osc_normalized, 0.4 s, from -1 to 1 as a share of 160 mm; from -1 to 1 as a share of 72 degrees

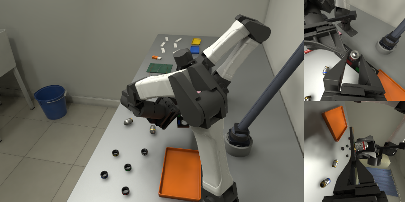R 222 -68 138, 25 95 -21, -5 23 97, 7. L 213 -29 154, -55 -64 -54, -66 73 -19, 36. Camera 153 681 687, 19 -79 -59, -98 -22 -3

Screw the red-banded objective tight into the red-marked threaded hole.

[0.000, 0.000, 0.000, 0.000, 0.000, 0.000, 1.00, -0.004, 0.007, 0.067, 0.124, -0.103, 0.081, 0.05]
